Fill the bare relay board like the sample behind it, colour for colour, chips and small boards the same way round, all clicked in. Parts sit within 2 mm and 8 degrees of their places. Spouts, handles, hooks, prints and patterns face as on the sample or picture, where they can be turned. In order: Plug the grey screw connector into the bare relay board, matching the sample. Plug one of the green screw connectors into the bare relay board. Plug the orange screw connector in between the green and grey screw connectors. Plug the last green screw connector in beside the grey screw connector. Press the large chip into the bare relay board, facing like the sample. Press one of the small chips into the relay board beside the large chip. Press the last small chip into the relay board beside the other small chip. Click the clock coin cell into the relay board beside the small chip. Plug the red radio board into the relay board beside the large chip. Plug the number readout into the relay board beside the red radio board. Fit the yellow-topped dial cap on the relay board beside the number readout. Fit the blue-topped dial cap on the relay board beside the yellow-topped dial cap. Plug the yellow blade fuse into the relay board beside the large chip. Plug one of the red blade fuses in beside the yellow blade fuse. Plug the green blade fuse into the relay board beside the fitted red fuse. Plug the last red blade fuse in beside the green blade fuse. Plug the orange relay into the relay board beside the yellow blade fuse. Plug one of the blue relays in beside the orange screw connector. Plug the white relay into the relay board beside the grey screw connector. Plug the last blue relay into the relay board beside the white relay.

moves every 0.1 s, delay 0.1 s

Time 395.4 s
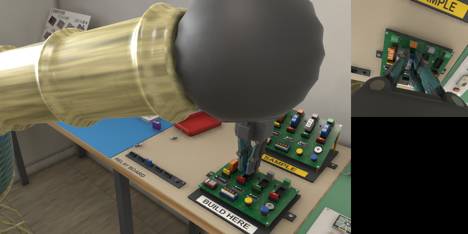C527 R547623417500600500572500431012e513519312

R500503500
R500503500
R499503501
R499502500
R500502499e500505497
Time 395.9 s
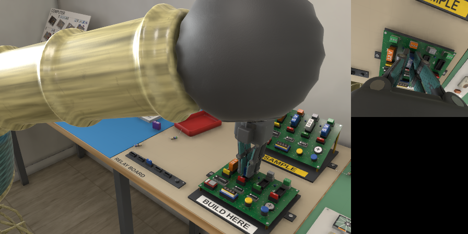C527 R547624417500600500572500431012e513519312

R500502500
R501502502
R499502502
R498503502
R498505501500499500500
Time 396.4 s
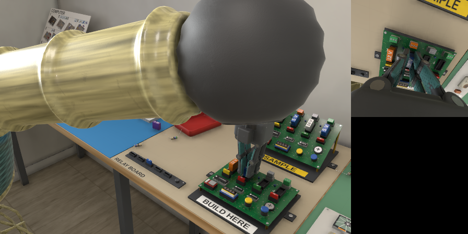C527 R547625417500600500572499431012e514519312

R499506500501498500500
R500506500501498501500
hold
hold
R499514501500501500500
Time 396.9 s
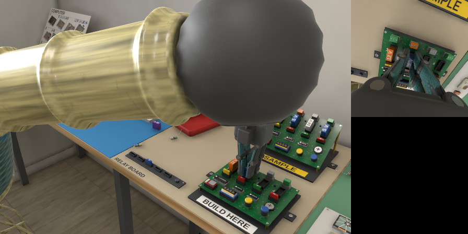C527 R547625417500600500574500432012e514520312

R499521501500502500500
R499521501
hold
R500511500
R499505500
